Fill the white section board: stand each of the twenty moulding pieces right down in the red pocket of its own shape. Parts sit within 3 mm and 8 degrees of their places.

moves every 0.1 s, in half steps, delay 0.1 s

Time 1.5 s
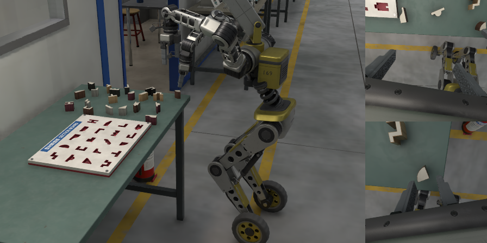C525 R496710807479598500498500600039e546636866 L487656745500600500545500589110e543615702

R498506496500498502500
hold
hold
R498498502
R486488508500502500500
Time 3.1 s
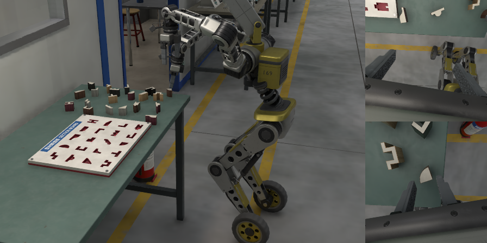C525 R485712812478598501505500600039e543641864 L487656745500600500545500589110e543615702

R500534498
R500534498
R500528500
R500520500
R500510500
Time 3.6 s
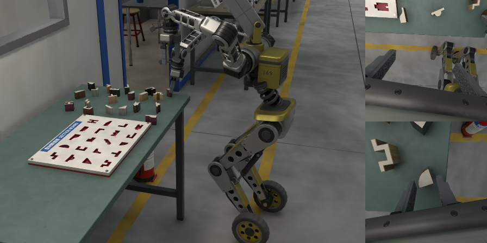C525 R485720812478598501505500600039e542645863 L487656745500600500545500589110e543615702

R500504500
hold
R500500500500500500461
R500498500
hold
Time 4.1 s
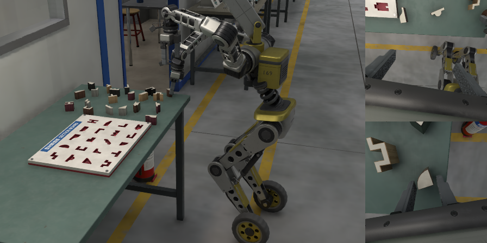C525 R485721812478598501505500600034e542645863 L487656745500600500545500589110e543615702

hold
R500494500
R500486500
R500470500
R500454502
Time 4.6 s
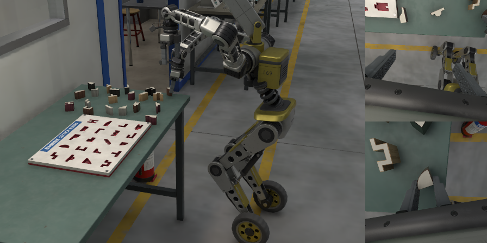C525 R485718812478598501505500600026e542644864 L487656745500600500545500589110e543615702

R500446500
R500448500e510472498
R500462500
R500482500
hold
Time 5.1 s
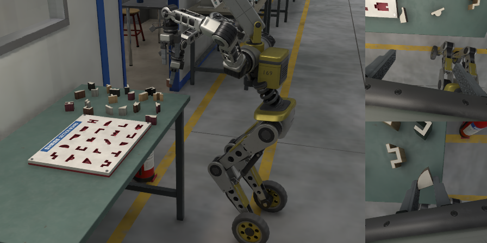C525 R485707812478598501505500600026e544638864 L487656745500600500545500589110e543615702

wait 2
B500500502
B500500507
B500500514
B500500522
B500500530
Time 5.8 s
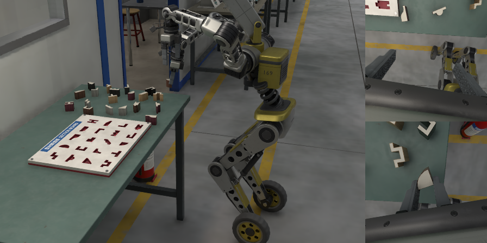C525 R484707810478598500503500600026e543638863 L488656743500600500544500590110e545615701

R500500498 L500500498 B500500537
B500500544
B500500550
B500500556
L502500498 B500500562
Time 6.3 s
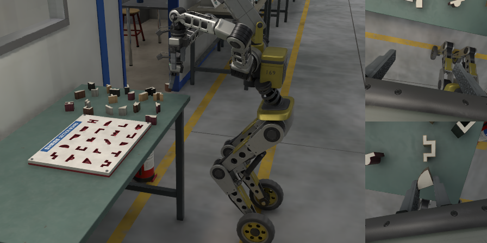C525 R484707790479598497486500599026e531638851 L498656725500600500528500596110e564615693

B500500567
B500500571
R501500498 B500500575
B500500579
B500500582
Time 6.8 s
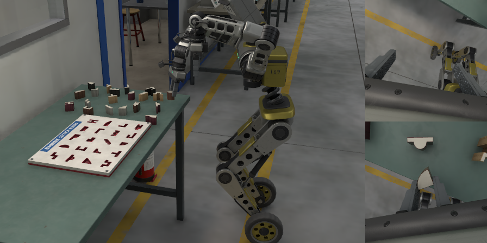C525 R488707764480598492464500593026e521639836 L518656704500600500505500600110e587615688

B500500583
B500500584
B500500585
B500500585
B500500584
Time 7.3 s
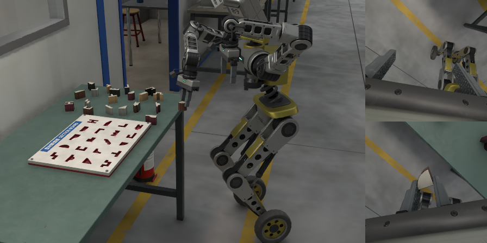C525 R504707732483598486437500577026e513639810 L550656684500600500474500597110e621615689

B500500583
B500500580
B500500577
B500500574
B500500570
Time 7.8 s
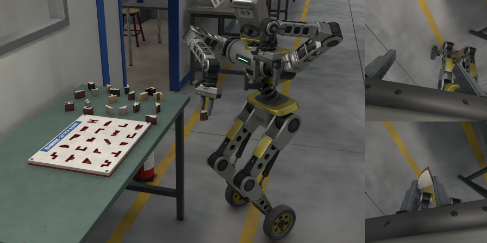C525 R527707707488598482416500555026e513639784 L586656675500600500447500584110e652615701

B500500564
B500500559
R498498501 B500500553
B500500547
L498500501 B500500541
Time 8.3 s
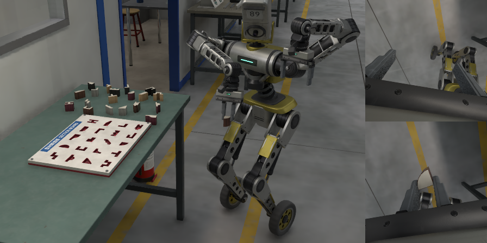C525 R550707693493598480406500534026e518638765 L615656675500600500428500570110e672615716

B500500534
B500500526
R498500500 B500500518
L498500498 B500500511
B501500504
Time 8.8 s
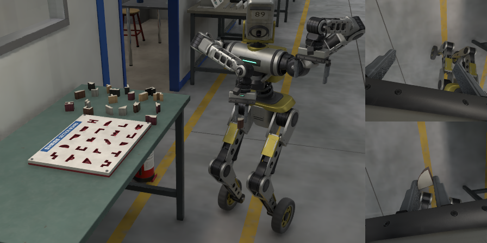C525 R562707688495598479403500523026e522638756 L628656678500600500421500561110e681615725

B508500500
B520500500
R498502498 B534500500
B545500500
R498502498 B554500500
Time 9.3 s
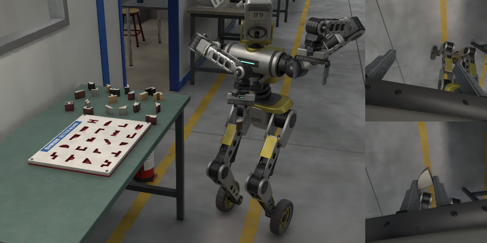C525 R559707682495598479402500522026e518638749 L625656672500600500420500560110e677615720

B560500500
B564500499
B565500499
B563500500
B558500500
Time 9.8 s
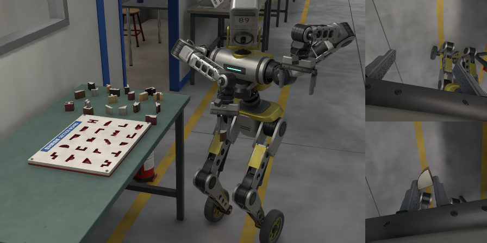C525 R539707656495598479402500522026e498638724 L605656646500600500420500560110e657615694

B550500500
B541500500
B530500500
B517500500
hold
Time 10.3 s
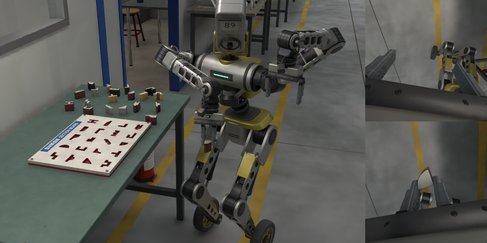C525 R523707636495598479402500522026e483638704 L589656626500600500420500560110e642615674

hold
hold
hold
hold
hold
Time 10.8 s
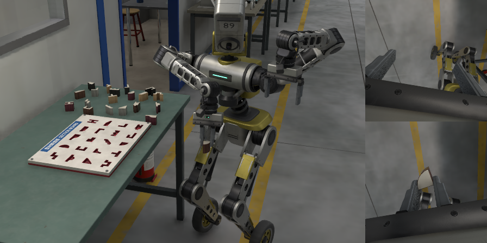C525 R523707635495598479402500522026e482638703 L589656625500600500420500560110e641615673

R481488509
R456478519500502500500
R430478529500504500500
R412488536500506500500e434482544
R403494539502508500500e431484553
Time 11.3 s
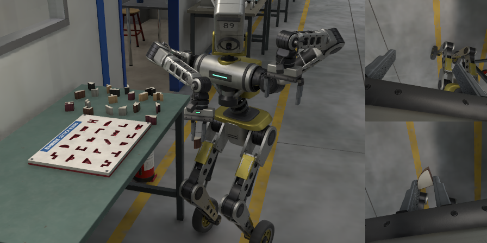C525 R512703639495598478403500524026e475636707 L589656625500600500420500560110e641615673

R401498541502508500500e431490555
R401500541502508500500e434498557
R401500541500508500500e438498560
R401500541500508502500e445500561
R401500541500508502500e449504562
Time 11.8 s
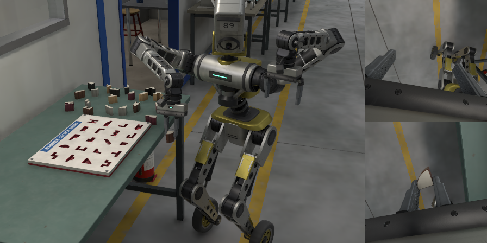C525 R485703650494598479405501531026e457634722 L589656625500600500420500560110e641615673

R401500541502508500500e453510562
R401500541502508500500e459508563
R401500541500508500500e463510562
R403500541500506500500e467512560
R403504541500506502500e470516555
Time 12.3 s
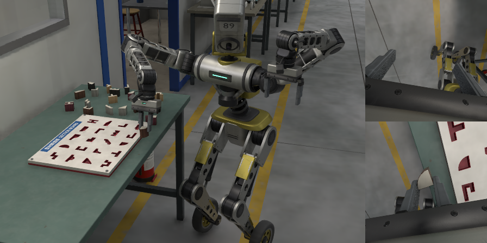C525 R459703661492598480407500538026e444636739 L589656625500600500420500560110e641615673

R405510539500506502500e475518550
R420524532
R443532523500504500500
R470534513
R490530503
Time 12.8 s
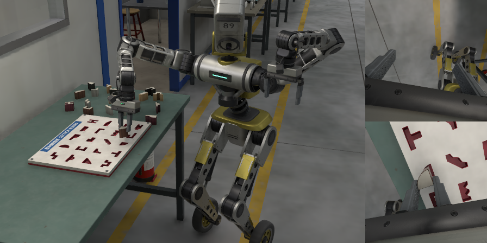C525 R438709670491598480409500541026e438642751 L589656625500600500420500560110e641615673

R500518500
hold
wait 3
R504508499
R506516499
R504520499
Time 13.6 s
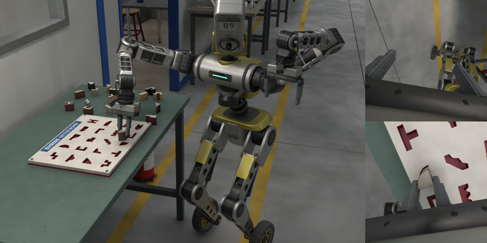C525 R439712670491598480409500542026e437644751 L589656625500600500420500560110e641615673

R502518500
R500516500
R500514500
R500514500
R500514500
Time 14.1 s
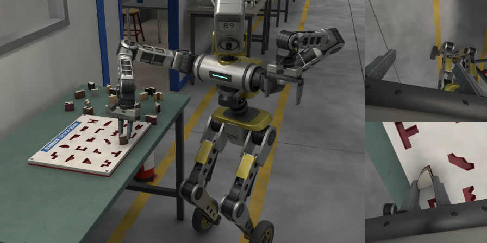C525 R439716670491598480409500541026e437645750 L589656625500600500420500560110e641615673

R500512500
R500510500e501498496
hold
hold
hold
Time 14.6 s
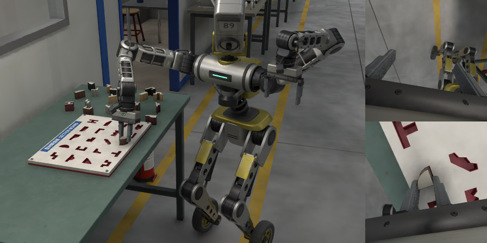C525 R439719670491598480409500542026e437645750 L589656625500600500420500560110e641615673

R500502500500500500510
hold
hold
hold
R500484500
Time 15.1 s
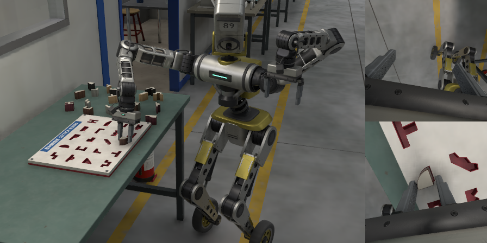C525 R439719670491598480409500542036e437646750 L589656625500600500420500560110e641615673

R500460500
R493446517
R479452550502498500500
R468466580502496498500e490494582
R462482597504494497500e490506597
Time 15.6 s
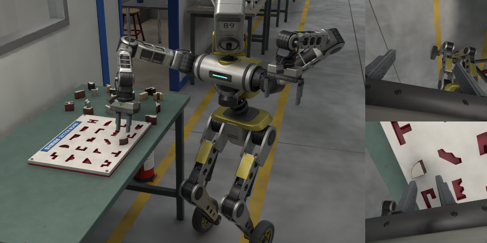C525 R435709679492598481408500540036e436643761 L589656625500600500420500560110e641615673

R459494603504492499509e493520602
R459500605506492499500e499528599
R459500605506492497500
R459500605506490497500
R457500606506490499500
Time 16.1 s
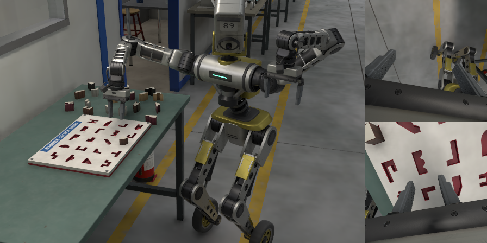C525 R424708707495599484406500533045e436651788 L589656625500600500420500560110e641615673

R459500605506492499500
R459500605506492499500
R457502606506492499500
R457502606506492499500
R457500606506492499500
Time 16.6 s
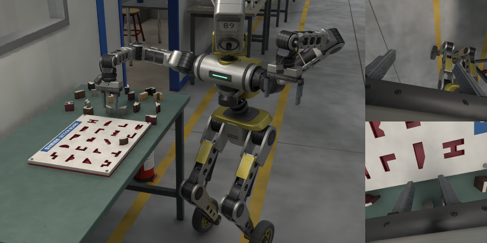C525 R414708733497599487403500526045e442662804 L589656625500600500420500560110e641615673

R457500606506492499500
R455500606506492499500
R455500606506492499500
R457500606506492499500
R457498606506492501500e519528515
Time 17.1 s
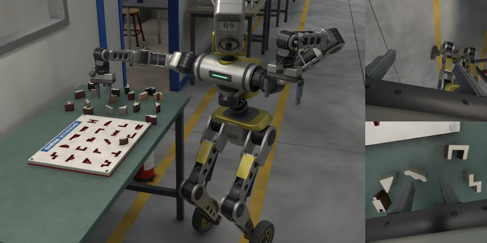C525 R403708761499600491402501518045e450673816 L589656625500600500420500560110e641615673

R455498606506492501500e514518512
R455500606506492499500e512506510
R456500608508492499500e507492509
R455498606506492501500
R455500606506492501500
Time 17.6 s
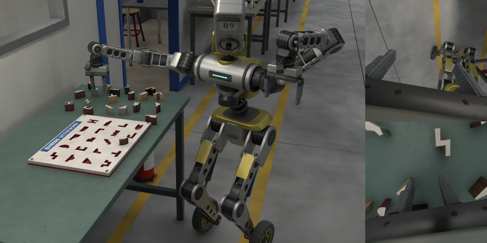C525 R391708792500600496400501510045e454676820 L589656625500600500420500560110e641615673

R458504599506492501500
R463508587506492501500
R469512565506492501500
R478516544
R487514522
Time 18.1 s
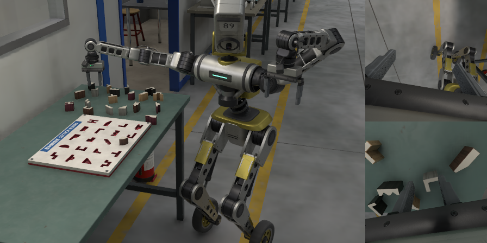C525 R384711812501600499400501503045e453674819 L589656625500600500420500560110e641615673

R493508507502498502500
R498502500
hold
hold
R498512500
